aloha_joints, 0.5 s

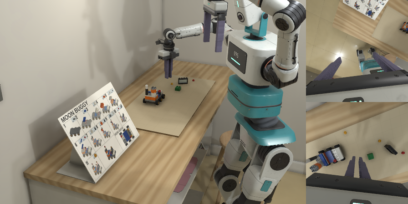R joints 73 98 -80 100 -89 83 -117, 326 -559 123, 0 0 -100, -87 -49 0, 15. L joints 162 29 -118 85 149 -110 50, 330 174 530, 0 0 -100, 0 -100 0, 128. Torso joints 382. Base. Camera 818 1492 923, -17 -89 -42, -98 19 0
[2.829, 0.514, -2.062, 1.477, 2.592, -1.922, 0.873, 1.00, 1.275, 1.715, -1.394, 1.751, -1.551, 1.448, -2.038, 0.11, 0.382, 0.000, 0.000, 0.000]

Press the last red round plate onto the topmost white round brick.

[2.830, 0.515, -2.061, 1.479, 2.592, -1.921, 0.873, 1.00, 1.288, 1.978, -1.591, 1.629, -1.468, 1.287, -2.280, 0.09, 0.383, 0.000, 0.000, 0.000]
